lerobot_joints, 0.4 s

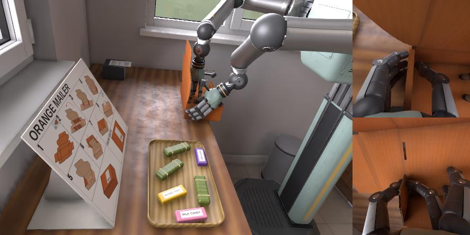R joints 97 28 -122 93 -65 1 61, 543 -201 823, 2 -9 -100, -6 99 -9, 0, tips 0 -21 143, 23 81 144, 0 -7 140, -23 80 144. L joints 89 2 -123 101 -71 -52 -72, 567 14 835, 72 5 -69, 7 -100 -1, 12, tips 0 16 145, 23 -14 147, 0 -14 147, -23 -14 147. Torso joints 733. Base. Camera 701 894 1336, -7 -85 -52, -99 1 12
{"right_j1.pos": 96.5, "right_j2.pos": 28.1, "right_j3.pos": -121.8, "right_j4.pos": 93.1, "right_j5.pos": -65.1, "right_j6.pos": 0.8, "right_j7.pos": 61.1, "right_grip.pos": 0, "right_thumb_x.pos": 0.0, "right_thumb_y.pos": -21.0, "right_thumb_z.pos": 143.1, "right_index_x.pos": 23.0, "right_index_y.pos": 80.6, "right_index_z.pos": 143.6, "right_middle_x.pos": 0.0, "right_middle_y.pos": -7.0, "right_middle_z.pos": 140.3, "right_ring_x.pos": -23.0, "right_ring_y.pos": 79.7, "right_ring_z.pos": 144.1, "left_j1.pos": 89.0, "left_j2.pos": 1.9, "left_j3.pos": -122.8, "left_j4.pos": 100.8, "left_j5.pos": -71.1, "left_j6.pos": -52.0, "left_j7.pos": -72.0, "left_grip.pos": 9, "left_thumb_x.pos": 0.0, "left_thumb_y.pos": 15.5, "left_thumb_z.pos": 144.9, "left_index_x.pos": 23.0, "left_index_y.pos": -13.9, "left_index_z.pos": 146.9, "left_middle_x.pos": 0.0, "left_middle_y.pos": -14.1, "left_middle_z.pos": 146.6, "left_ring_x.pos": -23.0, "left_ring_y.pos": -14.1, "left_ring_z.pos": 147.0, "t1.pos": 732.8, "forward.pos": 0.0, "left.pos": 0.0, "turn_left.pos": 0.0}

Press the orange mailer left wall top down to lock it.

{"right_j1.pos": 95.8, "right_j2.pos": 26.7, "right_j3.pos": -122.7, "right_j4.pos": 92.1, "right_j5.pos": -65.7, "right_j6.pos": 0.2, "right_j7.pos": 60.6, "right_grip.pos": 0, "right_thumb_x.pos": 0.0, "right_thumb_y.pos": 0.2, "right_thumb_z.pos": 133.9, "right_index_x.pos": 23.0, "right_index_y.pos": 78.4, "right_index_z.pos": 144.7, "right_middle_x.pos": 0.0, "right_middle_y.pos": -30.5, "right_middle_z.pos": 121.6, "right_ring_x.pos": -23.0, "right_ring_y.pos": 78.4, "right_ring_z.pos": 144.7, "left_j1.pos": 86.8, "left_j2.pos": -0.6, "left_j3.pos": -124.3, "left_j4.pos": 98.6, "left_j5.pos": -75.0, "left_j6.pos": -55.6, "left_j7.pos": -67.0, "left_grip.pos": 9, "left_thumb_x.pos": 0.0, "left_thumb_y.pos": 15.8, "left_thumb_z.pos": 144.2, "left_index_x.pos": 23.0, "left_index_y.pos": -13.9, "left_index_z.pos": 146.6, "left_middle_x.pos": 0.0, "left_middle_y.pos": -14.1, "left_middle_z.pos": 146.5, "left_ring_x.pos": -23.0, "left_ring_y.pos": -13.9, "left_ring_z.pos": 146.8, "t1.pos": 733.2, "forward.pos": -0.1, "left.pos": 0.1, "turn_left.pos": 0.0}
